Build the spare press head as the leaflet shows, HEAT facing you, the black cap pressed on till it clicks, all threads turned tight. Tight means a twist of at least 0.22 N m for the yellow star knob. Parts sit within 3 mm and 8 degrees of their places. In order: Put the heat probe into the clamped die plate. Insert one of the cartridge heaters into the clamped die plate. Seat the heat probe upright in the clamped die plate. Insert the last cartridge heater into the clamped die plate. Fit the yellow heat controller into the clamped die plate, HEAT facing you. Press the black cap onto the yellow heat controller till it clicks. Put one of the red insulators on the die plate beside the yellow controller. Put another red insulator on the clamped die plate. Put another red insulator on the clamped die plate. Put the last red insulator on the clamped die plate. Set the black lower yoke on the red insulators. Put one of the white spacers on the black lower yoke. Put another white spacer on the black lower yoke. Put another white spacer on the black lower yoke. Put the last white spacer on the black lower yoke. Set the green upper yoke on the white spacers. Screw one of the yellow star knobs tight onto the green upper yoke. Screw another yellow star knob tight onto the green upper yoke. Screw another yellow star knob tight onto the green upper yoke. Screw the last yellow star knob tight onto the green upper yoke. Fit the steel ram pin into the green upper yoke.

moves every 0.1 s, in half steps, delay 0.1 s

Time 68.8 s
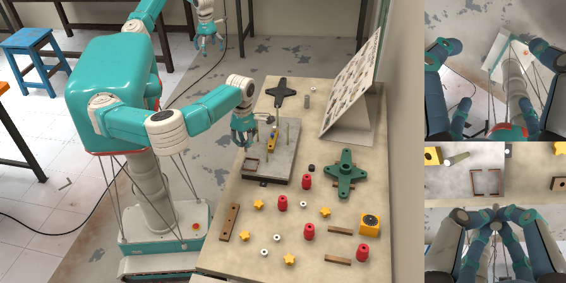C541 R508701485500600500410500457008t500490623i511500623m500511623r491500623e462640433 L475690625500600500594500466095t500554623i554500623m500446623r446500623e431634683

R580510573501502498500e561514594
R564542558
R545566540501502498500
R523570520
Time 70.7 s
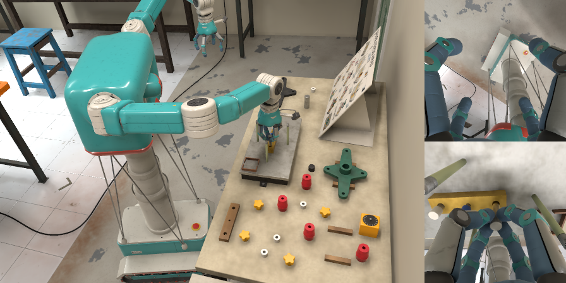C541 R525717502499600501409500459008t500490623i511500623m500511623r491500623e474650451 L475690625500600500594500466095t500554623i554500623m500446623r446500623e431634683

R497508500
R497504500t500509495i483500490m501485491
hold
hold
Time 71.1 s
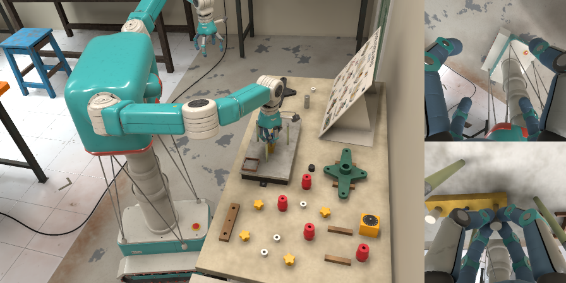C541 R525719502499600501409500459008t500490623i511500623m500511623r491500623e474651451 L475690625500600500594500466095t500554623i554500623m500446623r446500623e431634683

R498508499
R498518499
R497518500
R499510502
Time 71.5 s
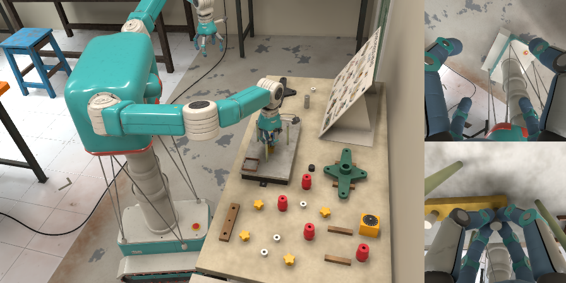C541 R525722501499600501409500459008t500490623i511500623m500511623r491500623e474653451 L475690625500600500594500466095t500554623i554500623m500446623r446500623e431634683

R499504502
hold
hold
hold
R498496499t500505498i491500495m500492496r509500495
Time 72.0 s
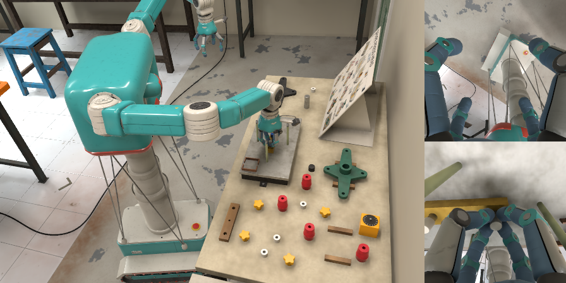C541 R525723502499600501409500459008t500490623i511500623m500511623r491500623e474654451 L475690625500600500594500466095t500554623i554500623m500446623r446500623e431634683

R498494499t500499500i499500500m500499500r501500500
Rt500498500i501500500m500501500r499500500
R497492500t500497500i503500500m500503500r497500500
R497492500t500497499i504500499m500504499r496500499
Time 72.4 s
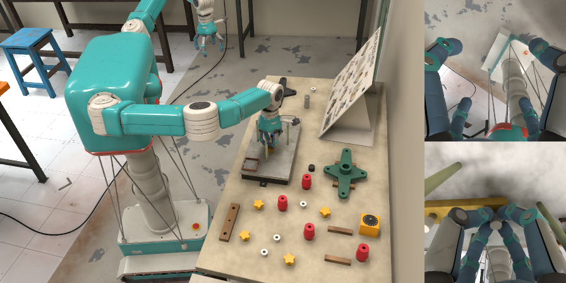C541 R525723502499600501409500459012t500487623i513500624m500512623r489500624e474654451 L475690625500600500594500466095t500554623i554500623m500446623r446500623e431634683

R500486500500502500500t500493500i508500499m500508499r490500499
R500466500500506500500t500490500i511500500m500511500r487500500
R500442497500510500500t500491501r489500500
R501416483498522499500t500494500
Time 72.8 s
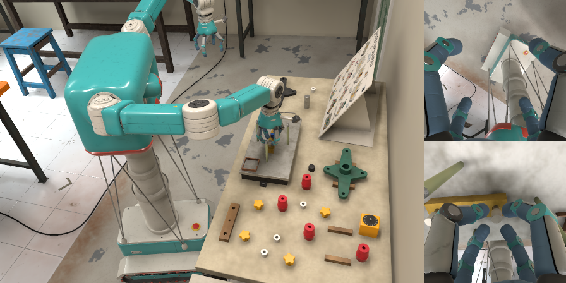C541 R525718502499600501408500462027t500479623i521500623m500520622r480500623e474652451 L475690625500600500594500466095t500554623i554500623m500446623r446500623e431634683

R504402465498532499500i502500500
R510420434500536500500t500499500r499500500
R513454410499536502500
R516494389499538502500
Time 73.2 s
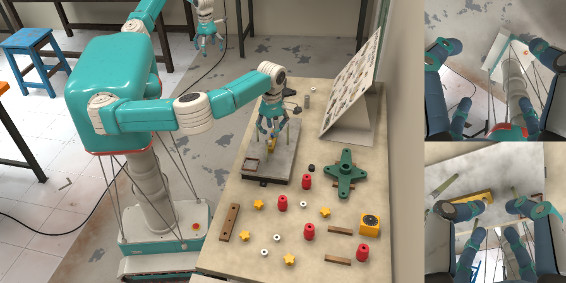C541 R527701491500600501401500484036t500475623i524500623m500524623r475500623e471643446 L475690625500600500594500466095t500554623i554500623m500446623r446500623e431634683

R517522385498538499500
R517540385498538499500
R516544394498536499500
R511540420500530500500e491520478
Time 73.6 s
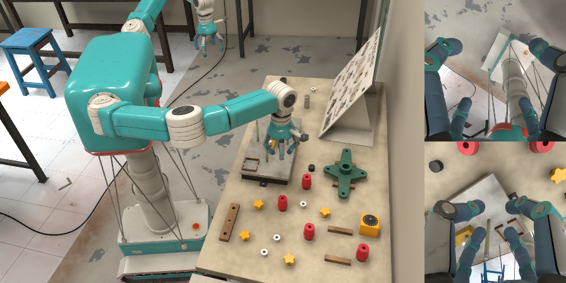C541 R531707467500600500401500512036t500475623i524500623m500524623r475500623e466645436 L475690625500600500594500466095t500554623i554500623m500446623r446500623e431634683

R506532449500520500500e497512490
R503518477498510499500
hold
hold
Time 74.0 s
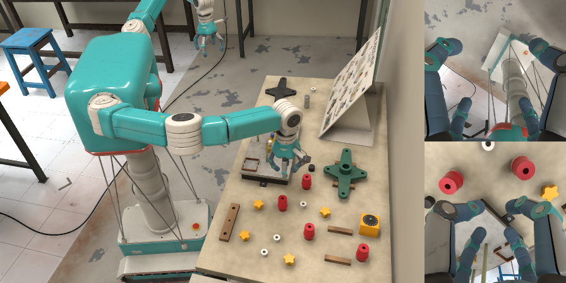C541 R533713458500600500403500525036t500475623i524500623m500524623r475500623e464648433 L475690625500600500594500466095t500554623i554500623m500446623r446500623e431634683

hold
B500500496
B500500485
B500500468
R495498496 B500499452
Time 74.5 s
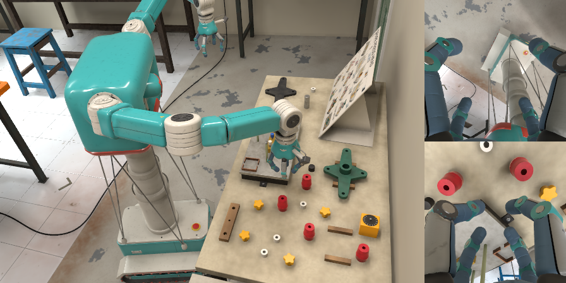C541 R532713456500600500403500526036t500475623i524500623m500524623r475500623e463648432 L476690624500600500594500465095t500554623i554500623m500446623r446500623e433634682

L500498497 B500498441
B500496434
R500498500 L501498498 B500494431
R498496499 B500492434
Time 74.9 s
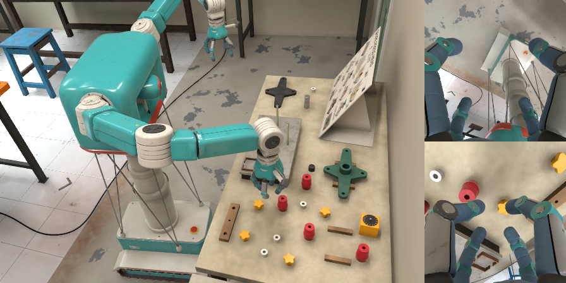C541 R515713435500600500409500541036t500475623i524500623m500524623r475500623e444648423 L488690610500600500587500450095t500554623i554500623m500446623r446500623e455634675

B500490442
B500487452
R502498501 B499486466
B499484483
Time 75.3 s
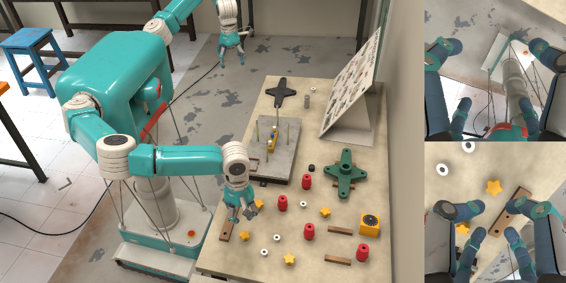C541 R494713416500600500418500557036t500475623i524500623m500524623r475500623e421648417 L498690593500600500576500436095t500554623i554500623m500446623r446500623e478634663

R499496504 B503483493
R499494504 L496496505 B513482496
R501500498 L500498497 B527482505
L505502496 B540483516
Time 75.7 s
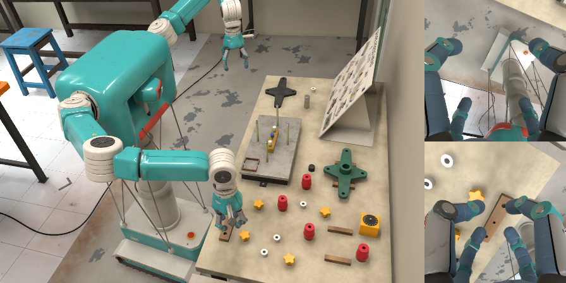C541 R487712410501600499422501562036t500475623i524500623m500524623r475500623e416648415 L502689586500600500572500431095t500554623i554500623m500446623r446500623e487634657

R507500500 B551485519
B558486519
L497496500 B563486518
B564487518
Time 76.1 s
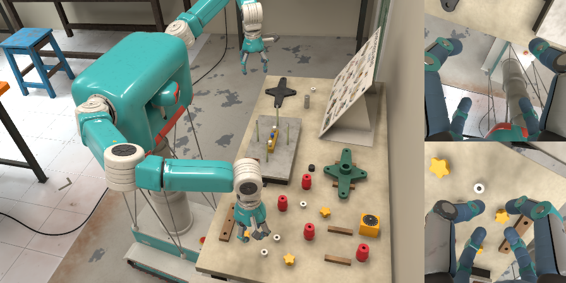C541 R505713400500600500422500563036t500475623i524500623m500524623r475500623e432648406 L522690576500600500571500430095t500554623i554500623m500446623r446500623e507634647

R499498502 B561488519
B556489519
R494496501500500500500 B547489520
R497496500 L496496502 B536490521
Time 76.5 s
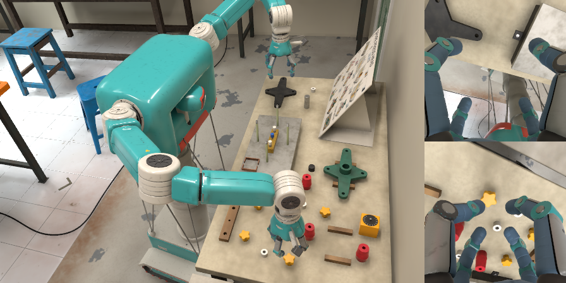C541 R526713388500600500423500564036t500475623i524500623m500524623r475500623e453648396 L545690564499600500570500429095t500554623i554500623m500446623r446500623e531634635

B522490522
B509490525
B503490530
B501492534
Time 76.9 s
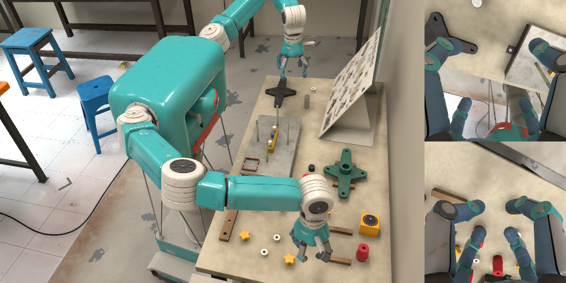C541 R539713386500600500421500561036t500475623i524500623m500524623r475500623e466648392 L553690563499600500573500431095t500554623i554500623m500446623r446500623e536634634

R501500498 B501493547
R503500502 L502500501 B500494558
R502496504 L499498504 B500495563
B501498561
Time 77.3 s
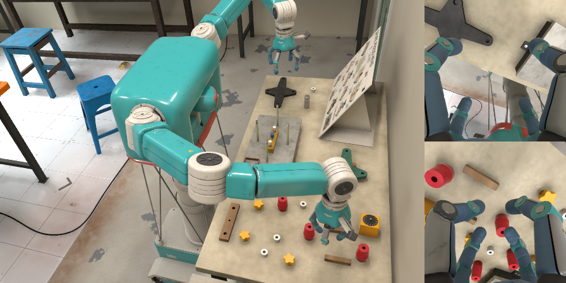C541 R556713399500600500414500550036t500475623i524500623m500524623r475500623e483649395 L546690575500600500581500441095t500554623i554500623m500446623r446500623e520634643

B501500554
B501501543
R497498500 B501503526
R497498498
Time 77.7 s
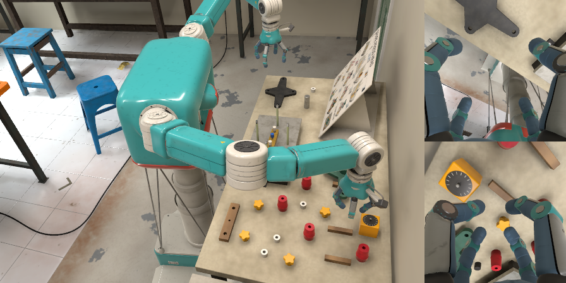C541 R573713417500600500407500536036t500475623i524500623m500524623r475500623e503649401 L536690590500600500589500455095t500554623i554500623m500446623r446500623e500634653

R495498496 L500496497
hold
hold
hold
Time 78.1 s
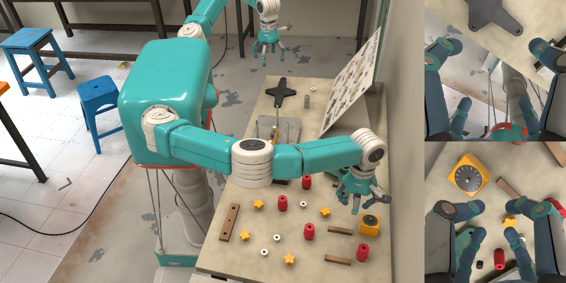C541 R575713419500600500406500535036t500475623i524500623m500524623r475500623e505648402 L535690591500600500590500456095t500554623i554500623m500446623r446500623e498634653

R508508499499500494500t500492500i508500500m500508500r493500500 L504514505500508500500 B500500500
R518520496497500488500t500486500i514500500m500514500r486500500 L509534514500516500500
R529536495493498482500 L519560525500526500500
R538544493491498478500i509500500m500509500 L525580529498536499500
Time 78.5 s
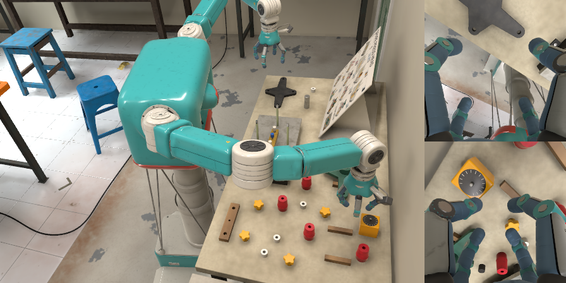C541 R577715418504600499406504535047t500469623i530500623m500530623r470500623e505650402 L536694592499600500587500451095t500554623i554500623m500446623r446500623e498636654

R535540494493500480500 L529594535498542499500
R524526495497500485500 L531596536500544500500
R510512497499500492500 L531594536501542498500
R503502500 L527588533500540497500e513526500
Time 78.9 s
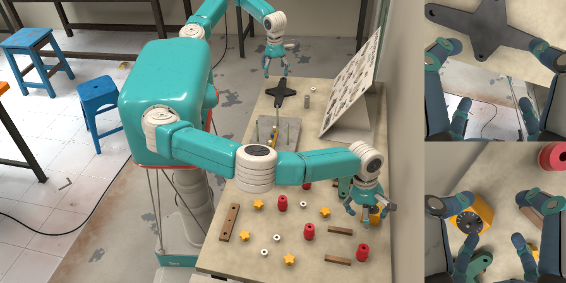C541 R584724417517598494408518534063t500462623i538500623m500538623r461500623e506654402 L543713599499600500570500428095t500554623i554500623m500446623r446500623e500643655

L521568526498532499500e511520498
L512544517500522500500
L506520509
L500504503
